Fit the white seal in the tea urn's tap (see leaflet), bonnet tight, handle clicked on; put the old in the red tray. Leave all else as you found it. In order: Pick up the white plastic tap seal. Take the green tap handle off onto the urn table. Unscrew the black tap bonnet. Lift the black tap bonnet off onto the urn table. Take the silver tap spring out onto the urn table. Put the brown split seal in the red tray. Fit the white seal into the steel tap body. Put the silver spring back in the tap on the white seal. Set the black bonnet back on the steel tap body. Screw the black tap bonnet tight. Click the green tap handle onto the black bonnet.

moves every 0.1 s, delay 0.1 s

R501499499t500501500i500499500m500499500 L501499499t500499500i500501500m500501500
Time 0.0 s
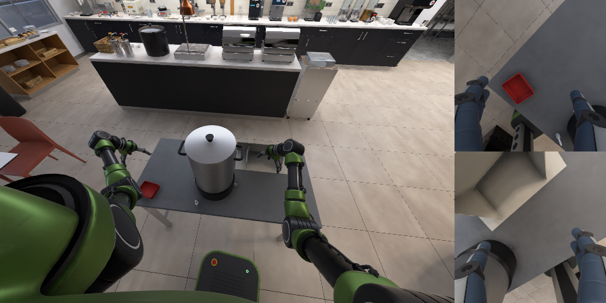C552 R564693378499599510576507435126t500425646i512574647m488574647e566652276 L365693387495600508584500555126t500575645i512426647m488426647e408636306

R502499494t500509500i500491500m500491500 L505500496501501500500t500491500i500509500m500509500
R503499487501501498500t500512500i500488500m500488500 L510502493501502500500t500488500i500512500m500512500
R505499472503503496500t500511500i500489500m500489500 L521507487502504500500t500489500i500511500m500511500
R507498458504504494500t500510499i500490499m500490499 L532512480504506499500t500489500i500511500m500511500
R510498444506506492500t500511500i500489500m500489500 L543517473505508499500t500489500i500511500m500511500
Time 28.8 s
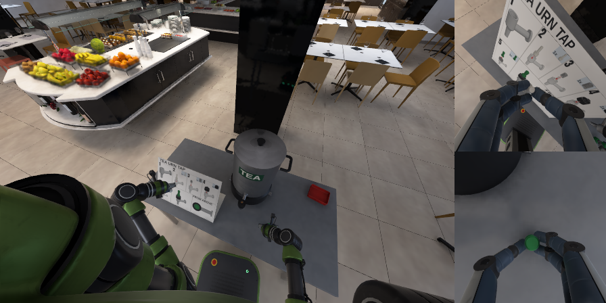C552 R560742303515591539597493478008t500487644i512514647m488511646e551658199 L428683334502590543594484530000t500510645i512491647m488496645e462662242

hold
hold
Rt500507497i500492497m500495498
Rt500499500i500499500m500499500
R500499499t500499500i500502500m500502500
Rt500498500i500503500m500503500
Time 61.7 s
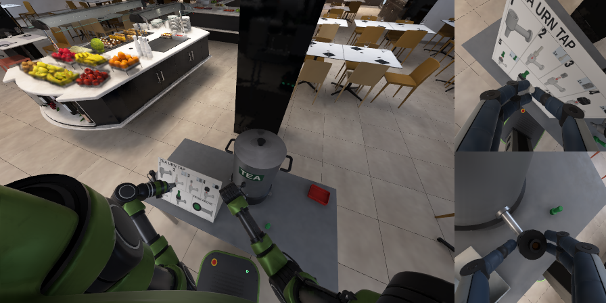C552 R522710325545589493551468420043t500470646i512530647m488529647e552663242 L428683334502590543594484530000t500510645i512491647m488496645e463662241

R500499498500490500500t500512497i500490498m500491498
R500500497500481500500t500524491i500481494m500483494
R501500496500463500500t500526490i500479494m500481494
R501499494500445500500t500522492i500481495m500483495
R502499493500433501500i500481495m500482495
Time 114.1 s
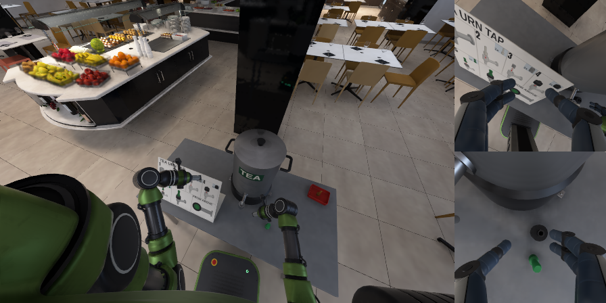C552 R555729320509593534595482524061t500460646i512539647m488539647e558663219 L459668337515590541598481504047t500533645i512468647m488468647e455663242

R521526505503497499500
R511514503
hold
hold
hold
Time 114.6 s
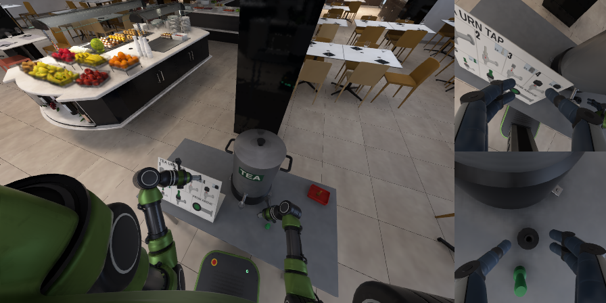C552 R562738322509592538594480527061t500460646i512539647m488539647e557664223 L459668337515590541598481504047t500533645i512468647m488468647e455663241

hold
R500504500501500500500t500501500i500499500m500499500
R499510501t500509499i500493499m500493499
R499519502t500503500i500497500m500497500
R499524502t500508499i500493499m500493499
R499522501t500499500i500499500m500499500
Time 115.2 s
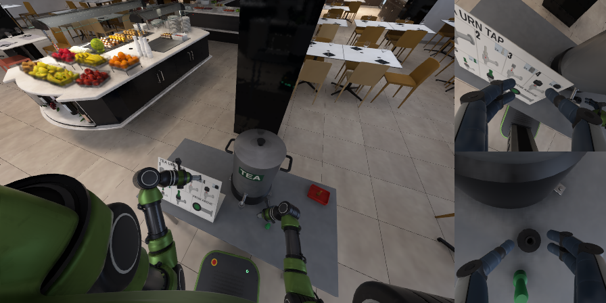C552 R562742323509592538594480527052t500465645i512535647m488535646e557664224 L459668337515590541598481504047t500533645i512468647m488468647e455663242

R500516500
Rm500501501
R500503499
hold
hold
hold
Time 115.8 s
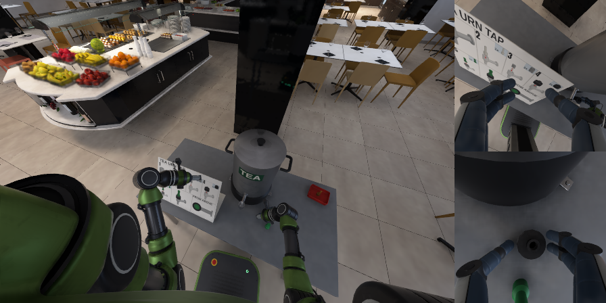C552 R562747323508592539594480527051t500465645i512533646m488534647e558664227 L459668337515590541598481504047t500533645i512468647m488468647e455663242

Rt500504501i500495500m500495500
hold
Rt500504500m500495499
Rt500505500i500495500m500494500
Rt500505500i500495500m500495500
Rt500502500i500500501m500495500
Ri500499500m500499500
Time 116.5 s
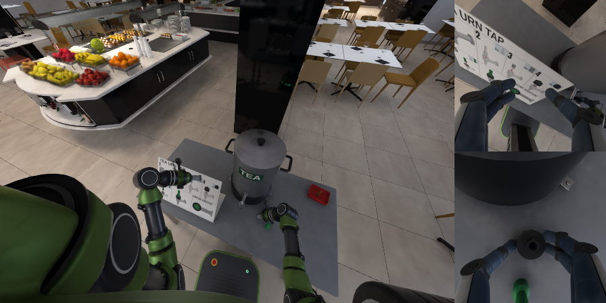C552 R562747323508592538594480527040t500470646i512528647m488527647e558664227 L459668337515590541598481504047t500533645i512468647m488468647e455663242

Rt500510497i500492498m500493498
Rt500520494i500484496m500486496
Rt500526491i500480494m500481494
R500498500t500518494i500485496m500486496
R500495499t500516495i500486496m500487496
R499490499
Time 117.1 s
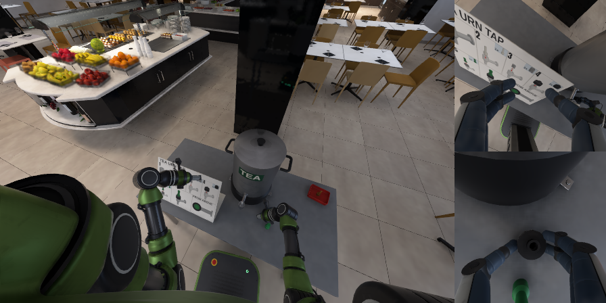C552 R562747323509592538594480527037t500473645i512527647m488526646e558664226 L459668337515590541598481504047t500533645i512468647m488468647e455663242

R496483497500499500500
R491474494500497500500
R484465490500494500500
R477457487500492500500
R470451485500491500500t500517495i500485496m500486496
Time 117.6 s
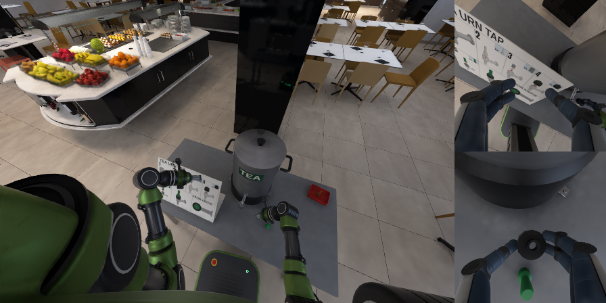C552 R558737321507592539593480531037t500473645i512527647m488526646e557663223 L459668337515590541598481504047t500533645i512468647m488468647e455663241

R465449485500490500500t500519493i500483495m500484495
R463448487500489500500t500522492i500481494m500482494
R461448491501488501500t500523492i500480494m500481494
R461448495501486501500
R461450500500484501500
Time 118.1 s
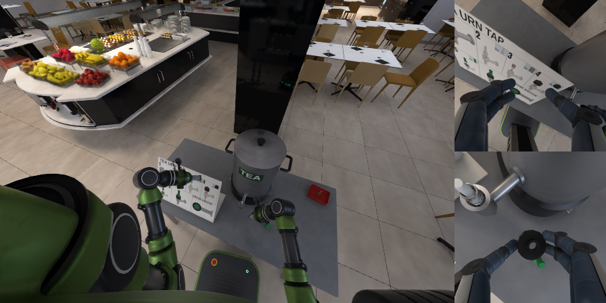C552 R543716316501592540587480544036t500473645i512527646m488526646e559663216 L459668337515590541598481504047t500533645i512468647m488468647e455663242

R463454504500483500500
R468463506500484500500
R475473506500487500500
R484483504499491500500
Rt500517495i500485496m500486496
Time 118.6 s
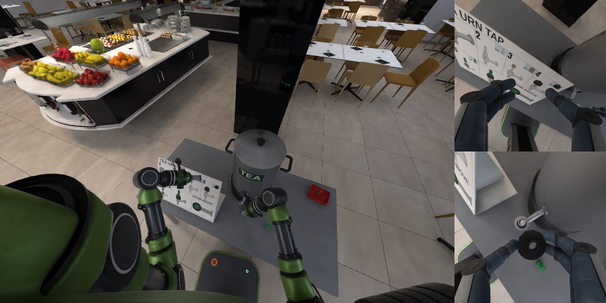C552 R529699318493592539575479562036t500473645i512527646m488526646e560664223 L459668337515590541598481504047t500533645i512468647m488468647e455663241

Rt500515496i500486496m500487497
hold
hold
R496500503
R492501508
R487502513499500500500
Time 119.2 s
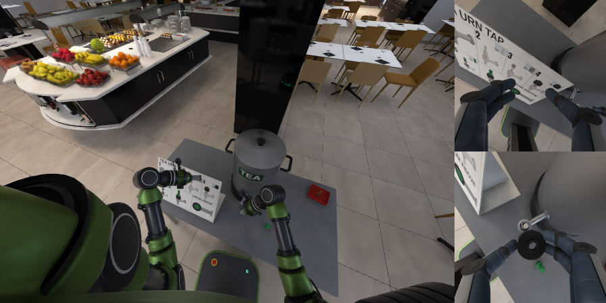C552 R527698319491592538574480565037t500472645i512527646m488526646e559664226 L459668337515590541598481504047t500533645i512468647m488468647e455663242

R486503514
R488505511
R492507507499499500500
R496510503500497500500
R499512500500494500500
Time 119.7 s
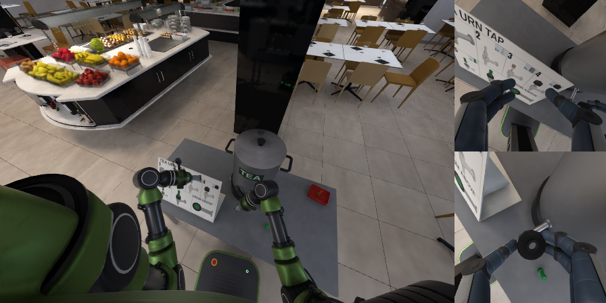C552 R523700324492593537573481565037t500472645i512527646m488526646e558664232 L459668337515590541598481504047t500533645i512468647m488468647e455663241

R501514499500488500500
R501516499500483500500
R501516500500481500500
R501516500500481500500
R501512499500485500500
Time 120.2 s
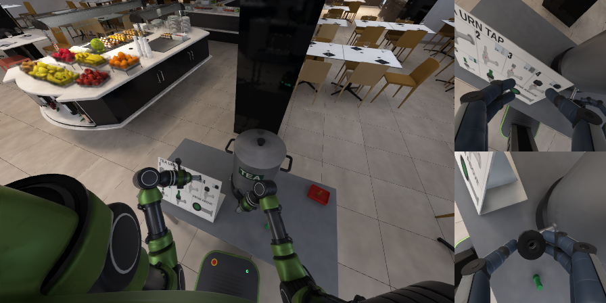C552 R522706324485593535561481577037t500472645i512527646m488526646e558664235 L459668337515590541598481504047t500533645i512468647m488468647e455663242

R501508499500489500500
hold
Rt500517495i500485496m500486496
Rt500519494i500483495m500484495
Rt500522492i500481494m500482494
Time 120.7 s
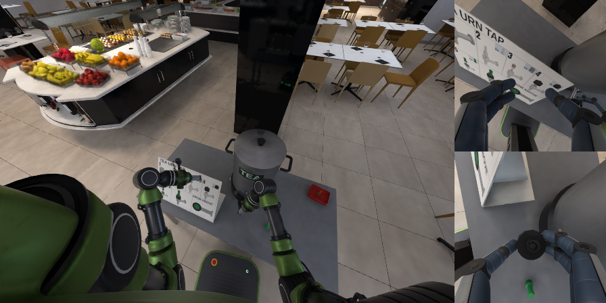C552 R522709325480592532549481585037t500472645i512527646m488526646e558664237 L459668337515590541598481504047t500533645i512468647m488468647e455663242

Rt500523492i500480494m500481494
hold
R501502498500503500500t500527489i500476491m500477492
R500502498500507500500t500528489i500475491m500476492
R500502498500516499500
R499502498500527499500t500528489
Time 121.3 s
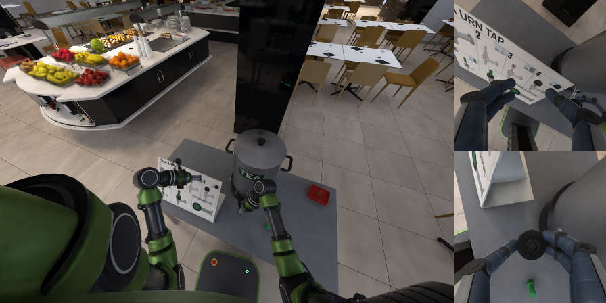C552 R522709325481593533552481583036t500473644i512527646m488526646e558664237 L459668337515590541598481504047t500533645i512468647m488468647e455663242

R498502499500542500500
R498502500501557500500
R498500501501568500500t500526490i500478492m500478492
R498500501501574500500t500529488i500475491m500476491
R498500502501576501500 L500500500
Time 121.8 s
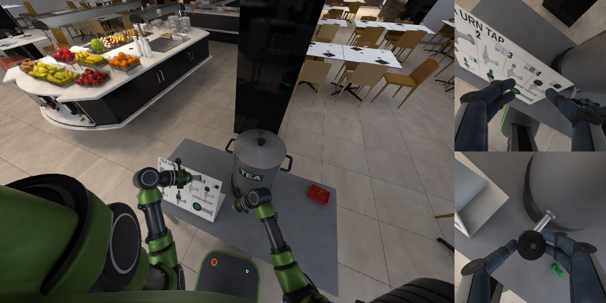C552 R522710325509593536594480528036t500473644i512526646m488525646e560664229 L459668338515590541598481504047t500533645i512468647m488468647e455663242

R498501502502575501500i500476491
R499500503502572501500
R500500503502568500500
R500500502502555500500
R500500501502535500500
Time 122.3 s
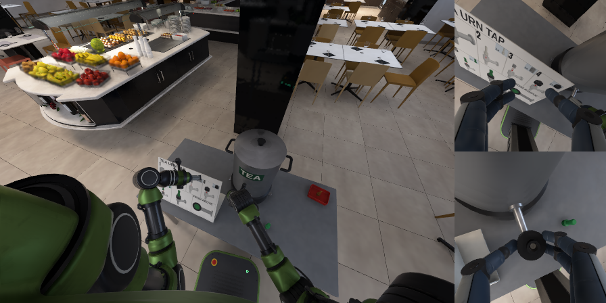C552 R522710325536593510571480433036t500473644i512526646m488525646e558664232 L459668337515590541598481504047t500533645i512468647m488468647e455663242

hold
hold
hold
hold
R501500500500499499500t500523492i500480494m500480494
R501500500500498499500t500509498i500492498m500492498
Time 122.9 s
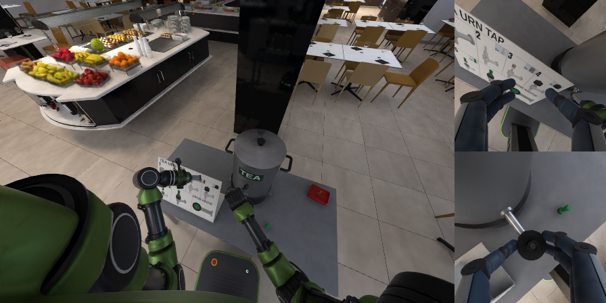C552 R522710325537593504555481419036t500473644i512526646m488525646e556664236 L459668337515590541598481504047t500533645i512468647m488468647e455663242

R501500499500494500500t500499500i500501500m500501500
R501500499500490500500t500498500i500502500m500502500
R501500499499479499500t500497500i500502500m500503500
R500500498499468497500t500497500i500503500m500503500
R500500497498454496500i500502500
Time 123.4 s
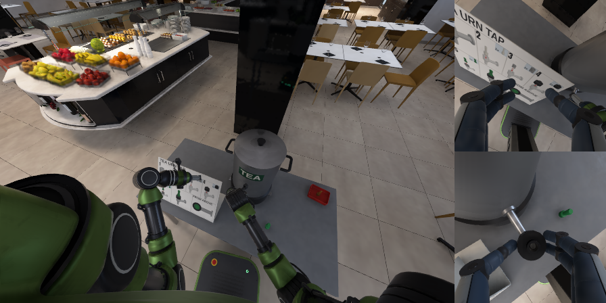C552 R522710325537593508564480426041t500470644i512529646m488529646e557664234 L459668337515590541598481504047t500533645i512468647m488468647e455663242

R500500496498443496500t500499500
R501500495499437496500t500499500i500502500m500502500
R501500496500434496500t500499501
R501500496501433496500
R502499497501433496500
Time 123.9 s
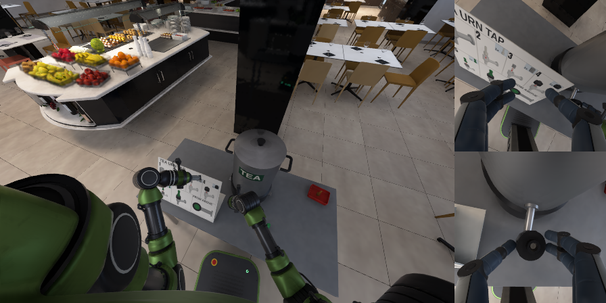C552 R522710325527591532596474494047t500468645i512532646m488531646e560664227 L459668337515590541598481504047t500533645i512468647m488468647e455663242

R502499497502433497500
R503500498502434497500
R503500499502439498500
R503499499501448499500t500499500
R502499499500466500500
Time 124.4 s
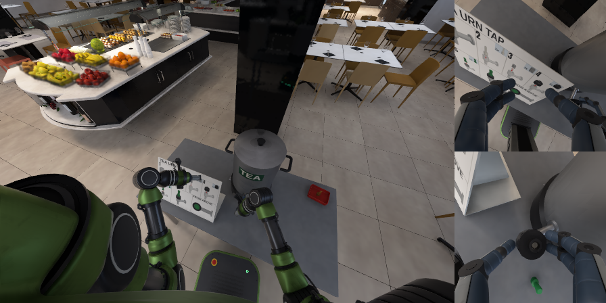C552 R522710324491589545558468575048t500467645i512532646m488532646e559664229 L459668337515590541598481504047t500533645i512468647m488468647e455663242

hold
hold
hold
hold
hold
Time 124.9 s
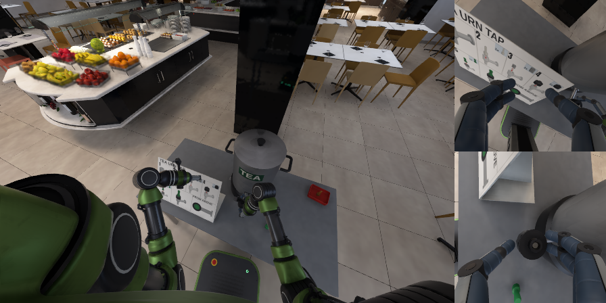C552 R523710324478589540534468589048t500467645i512532646m488532646e558664233 L459668337515590541598481504047t500533645i512468647m488468647e455663241

Rt500505500i500495500m500496500
R500500499500502500500
Rt500505500m500496500
R499500499500504500500t500500501i500501500m500496500
R499500499500510500500t500499500m500496500
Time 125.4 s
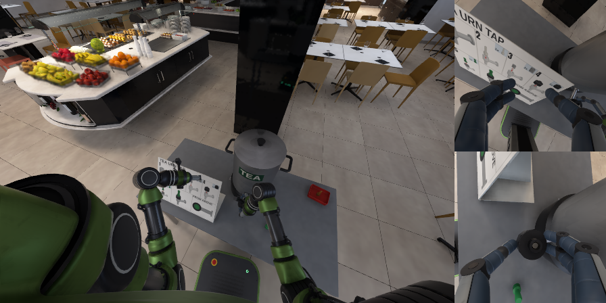C552 R523710324479589541535468588042t500470646i512530647m488529646e558664233 L459668337515590541598481504047t500533645i512468647m488468647e455663241

R499500499500519500500t500507498i500495499
R498500499500538500500t500520494i500485497m500487497
R496500499501555500500t500531488i500476493m500479493
R496499500501568500500t500532486i500475492m500477492
R496499501501572500500t500532486i500475492m500477492
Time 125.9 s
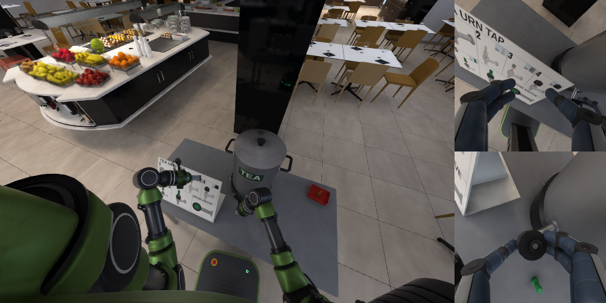C552 R522711324501589545572468562038t500472645i512528646m488526646e559664229 L459668337515590541598481504047t500533645i512468647m488468647e455663242

R497499502501574501500t500531487
R497499503501574501500
R498499504502574501500m500476492
R499499504502572500500
R500499504502566500500
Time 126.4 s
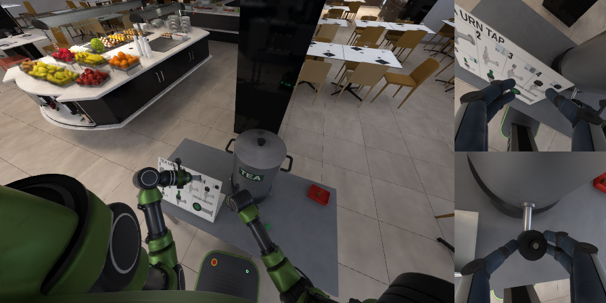C552 R522711325540589520588468466037t500473644i512528646m488526646e558664232 L459668337515590541598481504047t500533645i512468647m488468647e455663241

R500499504502557500500
R501498502501538500500
R500498501
R500498500501506500500
hold
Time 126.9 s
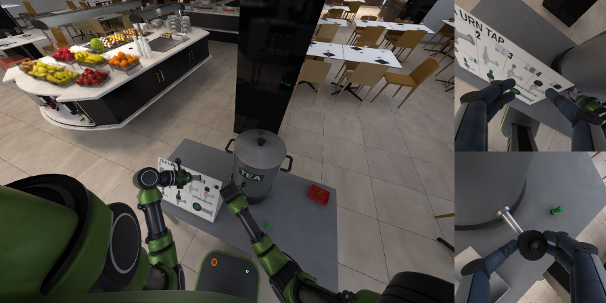C552 R522711325545589493551468420037t500473644i512528646m488527646e552663242 L459668337515590541598481504047t500533645i512468647m488468647e455663241

hold
Rt500528489i500476492m500478492
Rt500515496i500488497m500488497
R500499500500499500500t500501500i500499500m500499500
R500499499500496500500t500499500i500501500m500501500
R500499499500492500500t500497500i500502500m500502500
R500499498500484500500t500497500i500502500m500502500
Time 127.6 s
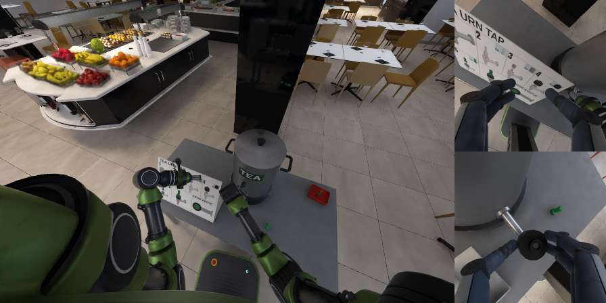C552 R522711326545589494552469420041t500471645i512530647m488528647e552663242 L459668337515590541598481504047t500533645i512468647m488468647e455663242

R500499497500474500500m500502500
R501500496500461500500
R501500495500448500500
R502500494500438500500
R502500494500434500500t500499500m500501500
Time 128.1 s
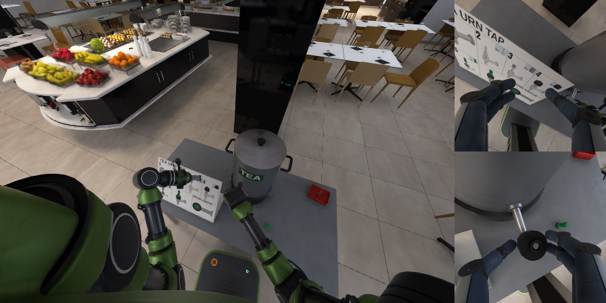C552 R522711325544589513580468449046t500469645i512532647m488531647e556664235 L459668337515590541598481504047t500533645i512468647m488468647e455663241

R503499495500432500500
R503499496500432500500t500499501
R503499497500432500500t500499501
R503499498500432501500
R503500499500435501500
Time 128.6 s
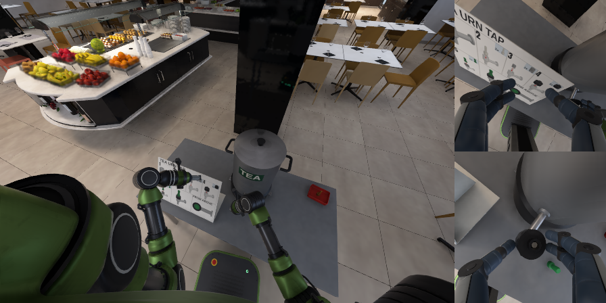C552 R522710324514589544586467539048t500467645i512532647m488532647e560664227 L459668337515590541598481504047t500533645i512468647m488468647e455663242

R503500499500442501500
R502499500500456500500
R501499499
R500499499500489499500
hold
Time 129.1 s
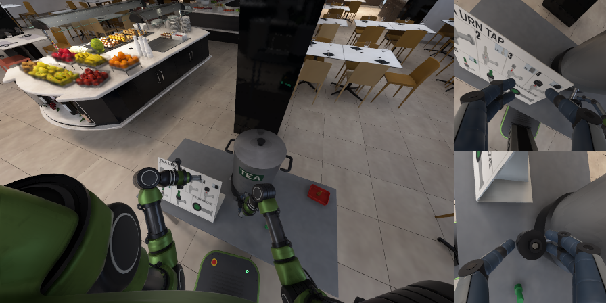C552 R523710324479589541536468588048t500467646i512532647m488532647e558664232 L459668337515590541598481504047t500533645i512468647m488468647e455663241

hold
hold
R500499500500501500500t500505500i500496500m500496500
R500500500500502500500i500495500m500495500
R500499499500503500500t500505500i500495500m500495500
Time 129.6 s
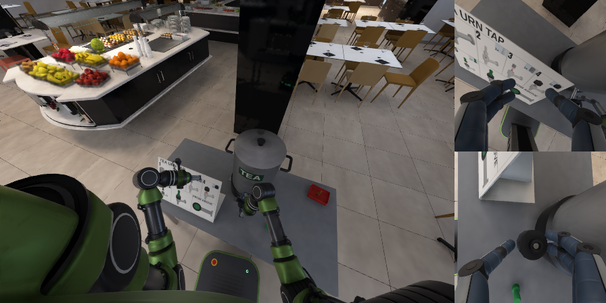C552 R522711324479589541533468589047t500467646i512532647m488531647e558664233 L459668337515590541598481504047t500533645i512468647m488468647e455663242

R500499499500504500500t500501500i500495500m500495500
R500499498500510500500t500506498i500496499m500496499
R499500498500519500500t500519494i500486496m500486496
R498500499500538500500t500530488i500478493m500478493
R497500499500555500500t500532486i500475491m500476491
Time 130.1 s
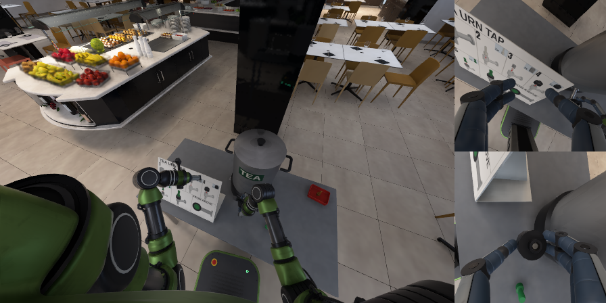C552 R522710324483589542543468584039t500471645i512528647m488527647e559664231 L459668337515590541598481504047t500533645i512468647m488468647e455663241

R496499500501568500500m500475492
R496499501501572501500
R497499502501574501500i500475491
R497499503502574501500m500475491
R498499504502574501500
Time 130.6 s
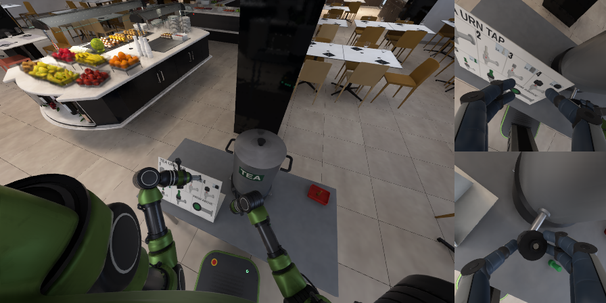C552 R522711325524589538593467517037t500473644i512527646m488526647e560664228 L459668337515590541598481504047t500533645i512468647m488468647e455663242

R499499504502573500500
R500499504502566500500
R500499504502557500500
R500499502502537500500
R500499501501519500500
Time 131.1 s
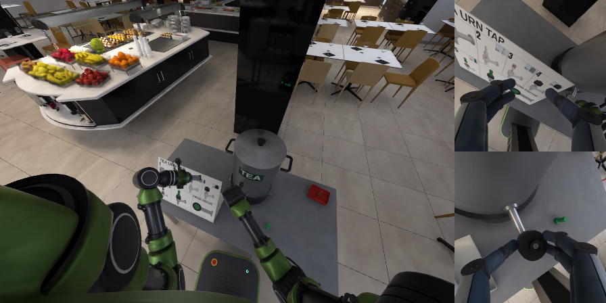C552 R522711325546589500563468430037t500473644i512527646m488527646e553663240 L459668337515590541598481504047t500533645i512468647m488468647e455663242

hold
hold
hold
Rt500523492i500481494m500481494
R500499499500497500500t500508498i500493499m500493499
R500499499500494500500t500499500i500501500m500501500
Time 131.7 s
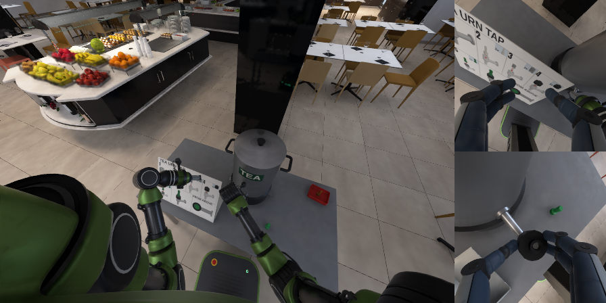C552 R522711326545589493550468420037t500473644i512528646m488527646e551663243 L459668337515590541598481504047t500533645i512468647m488468647e455663242

R500499499500489500500t500498500i500502500m500502500
R500499498500479500500t500497500i500503500m500503500
R500499497500468500500t500497500
R501500495500453500500t500498500
R501500494500442500500
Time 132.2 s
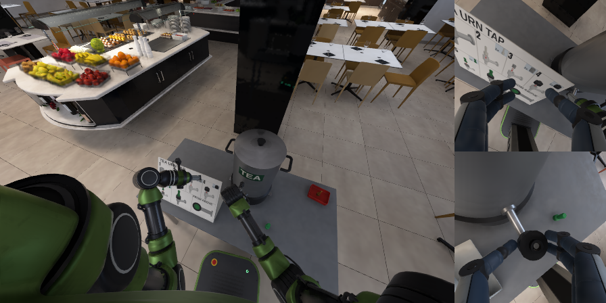C552 R522711325546589503567468433044t500470644i512531647m488531647e554663239 L459668337515590541598481504047t500533645i512468647m488468647e455663241

R502500494500435500500m500502500
R502499495500433501500t500499501
R503499496500432501500m500501500
R503499497500432501500t500499501
R503499498500432500500
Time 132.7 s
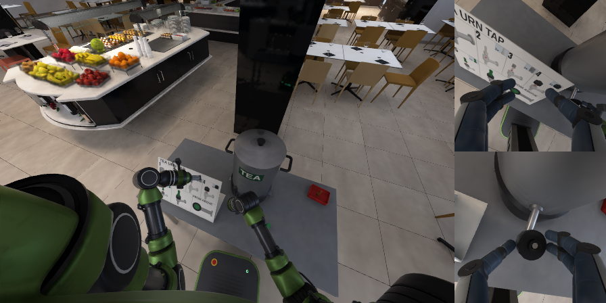C552 R522711324526589537594468512047t500468645i512532647m488532647e560664228 L459668337515590541598481504047t500533645i512468647m488468647e455663242

R503499498500433500500
R503499499500439500500
R503499499500448501500
R502500499500465500500i500501500
hold
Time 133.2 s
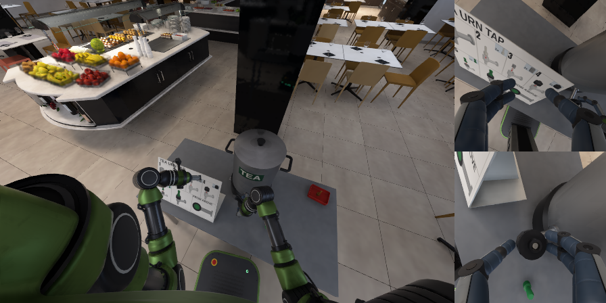C552 R522711324485589543547468582048t500467646i512532647m488532647e559664231 L459668337515590541598481504047t500533645i512468647m488468647e455663242

Rt500499500
hold
hold
hold
R500499499500501500500t500505500i500495500m500495500
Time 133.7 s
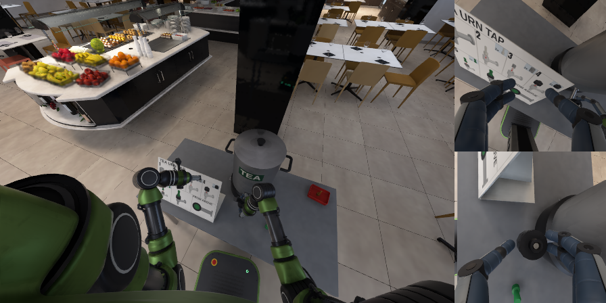C552 R523711324479589541533468589049t500466646i512532647m488532647e558664233 L459668337515590541598481504047t500533645i512468647m488468647e455663242

R500499499500502500500
R500499499500503500500t500505500i500495500m500495500
R500499499500504500500t500505500i500499500m500494500
R499500499500510500500t500506499i500495499m500495499
R499500499500519500500t500518494i500486496m500486496
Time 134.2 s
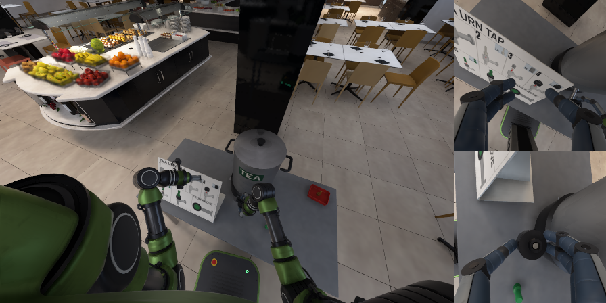C552 R523711324480589541537468587041t500471646i512529647m488528647e558664232 L459668337515590541598481504047t500533645i512468647m488468647e455663241

R497500499500537500500t500529488i500477493m500478492
R496500500500555500500t500531486i500475492m500475491
R496499501501567500500t500531486i500474491m500475491
R496499501501572501500t500530487
R497499502502574501500
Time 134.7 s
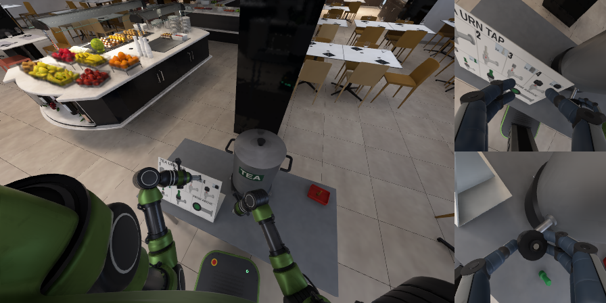C552 R522711325511589544583467546037t500473644i512528646m488527646e560664228 L459668338515590541598481504047t500533645i512468647m488468647e455663242

R497499503502574501500
R498499504502574501500
R499499504502572501500
R500499504502566500500
R500499504501557500500
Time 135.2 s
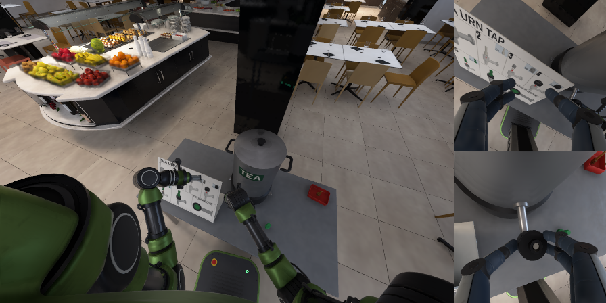C552 R522711325544589512580468448037t500473644i512527646m488527646e557664234 L459668337515590541598481504047t500533645i512468647m488468647e455663242

R500499503501538500500
hold
hold
hold
hold
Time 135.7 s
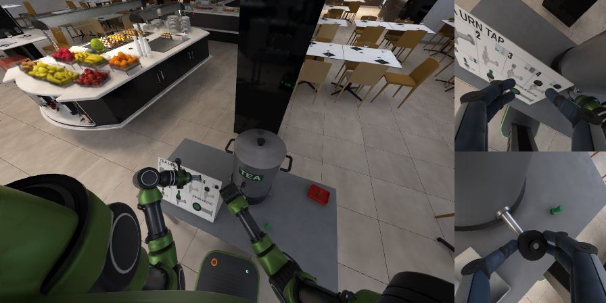C552 R522711326545589493551468420037t500473644i512528646m488527646e551663243 L459668337515590541598481504047t500533645i512468647m488468647e455663242

hold
Rt500515496i500487497m500487497
R500499499500497500500t500499500i500499500m500499500
R500499499500494500500t500498500i500501500m500501500
R500499499500489500500t500497500i500502500m500502500
R500499498500479500500t500497500i500503500m500503500
R500499497500468500500t500498500
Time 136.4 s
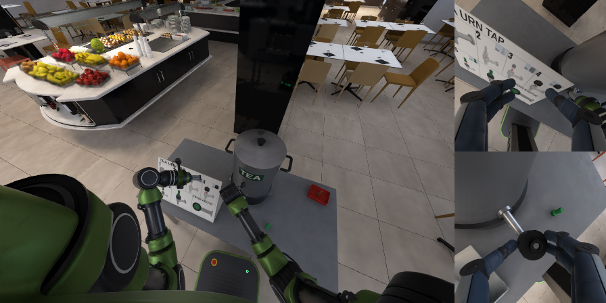C552 R522711326545589496555468423042t500471644i512530647m488529647e552663242 L459668337515590541598481504047t500533645i512468647m488468647e455663242

R501500495500453500500
R501500494500442500500m500501500
R502500494500435500500
R502499495500433500500t500498501
R503499496500432501500
